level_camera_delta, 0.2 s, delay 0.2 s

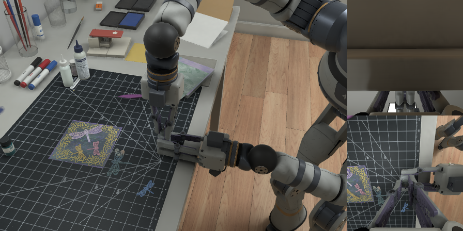R -25 576 595, 0 100 -1, 96 0 -27, 15. L -18 623 592, -97 0 26, -26 0 -97, 29. Camera 648, 0 67 74, 100 0 0

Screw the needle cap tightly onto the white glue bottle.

R500502499500601499485 L500500501500500500494
